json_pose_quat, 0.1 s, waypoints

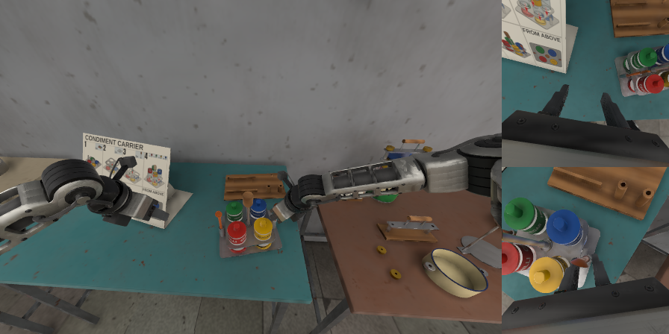R 458 -188 85, 39 20 -90, 45 -89 0, 24. L 466 173 188, 38 -19 -90, -47 -88 -2, 60. Base. Camera 125 -20 558, 78 -18 -60, -23 -97 0
{"right": {"position": [0.458, -0.188, 0.085], "rotation": [0.054, -0.948, -0.225, -0.218], "gripper": 0.024}, "left": {"position": [0.466, 0.173, 0.188], "rotation": [0.044, 0.946, -0.238, 0.214], "gripper": 0.060}, "base": [0.000, 0.000, 0.000]}

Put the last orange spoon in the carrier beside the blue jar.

{"right": {"position": [0.441, -0.197, 0.124], "rotation": [0.054, -0.948, -0.225, -0.217]}, "left": {"position": [0.465, 0.172, 0.187]}}
